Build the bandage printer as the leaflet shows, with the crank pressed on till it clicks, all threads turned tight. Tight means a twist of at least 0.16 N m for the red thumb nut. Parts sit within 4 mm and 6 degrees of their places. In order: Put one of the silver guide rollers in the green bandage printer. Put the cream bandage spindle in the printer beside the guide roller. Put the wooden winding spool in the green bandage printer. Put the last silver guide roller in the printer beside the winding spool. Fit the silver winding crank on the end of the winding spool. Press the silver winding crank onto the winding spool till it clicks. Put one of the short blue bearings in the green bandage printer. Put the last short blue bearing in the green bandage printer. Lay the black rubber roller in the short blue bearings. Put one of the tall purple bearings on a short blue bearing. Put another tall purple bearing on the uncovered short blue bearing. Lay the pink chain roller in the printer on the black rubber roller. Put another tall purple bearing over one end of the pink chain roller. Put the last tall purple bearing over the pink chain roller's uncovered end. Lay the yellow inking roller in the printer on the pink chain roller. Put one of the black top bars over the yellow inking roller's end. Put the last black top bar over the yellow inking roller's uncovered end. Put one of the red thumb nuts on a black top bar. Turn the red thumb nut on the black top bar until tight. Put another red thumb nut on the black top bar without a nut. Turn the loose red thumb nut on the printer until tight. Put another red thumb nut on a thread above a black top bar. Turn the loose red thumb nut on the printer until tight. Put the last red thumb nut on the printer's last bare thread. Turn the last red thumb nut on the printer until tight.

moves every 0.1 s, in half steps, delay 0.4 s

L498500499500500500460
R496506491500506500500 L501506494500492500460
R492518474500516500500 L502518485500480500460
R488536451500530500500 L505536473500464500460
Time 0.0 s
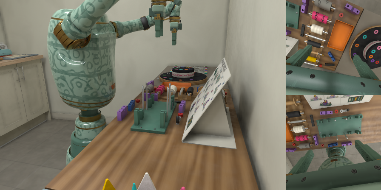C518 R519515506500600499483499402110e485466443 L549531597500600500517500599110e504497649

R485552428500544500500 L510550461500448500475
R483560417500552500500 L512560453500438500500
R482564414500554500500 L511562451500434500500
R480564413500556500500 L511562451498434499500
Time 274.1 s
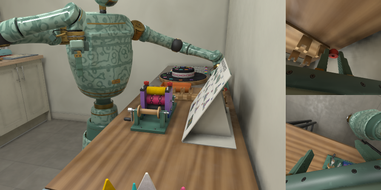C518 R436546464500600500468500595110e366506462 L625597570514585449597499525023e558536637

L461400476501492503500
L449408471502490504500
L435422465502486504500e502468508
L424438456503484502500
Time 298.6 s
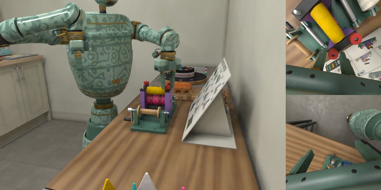C518 R436546464500600500468500595110e366506462 L528569483502600501587498549033e535523554

L499498502500484500500
hold
hold
L500500500500506500487
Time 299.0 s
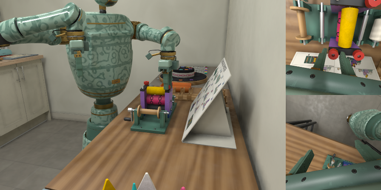C518 R436546464500600500468500595110e366506462 L528569483501600500538499592033e536520555

L500500500500514500500
L502500501500540500500
L502500501500570500500
L500500500500592500495
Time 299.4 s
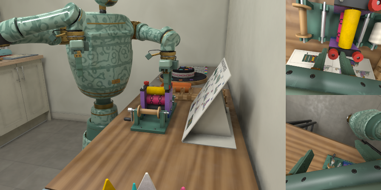C518 R436546464500600500468500595110e366506462 L528569483501600501536499593029e536520555

L500500500500606500500
L500500500500612500500
L500500500500612500500e491522499
L500500500500612500500
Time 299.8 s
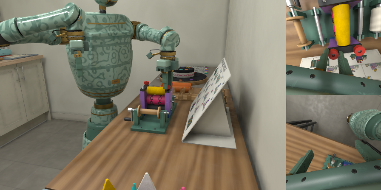C518 R436546464500600500468500595110e366506462 L528569483501600500568499574025e536521554

L500500500500612500500
L500500500500612500500
L500500500500612500500
L500500500500612500500
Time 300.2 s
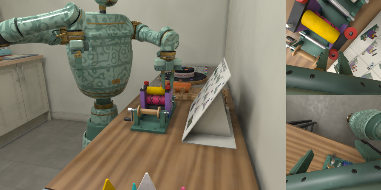C518 R436546464500600500468500595110e366506462 L528569483501600500600499501025e534524554

L500500500500612500500
L500500500500612500500
L500500500500612500500
L500500500500612500500
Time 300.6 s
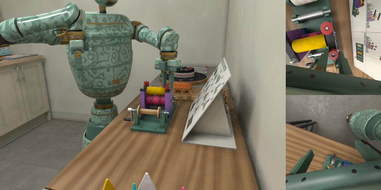C518 R436546464500600500468500595110e366506462 L528570483501600500568500426025e533527554

L500500500500612500500
L500500500500612500500
L500500500498612499500
L500500500498612499500
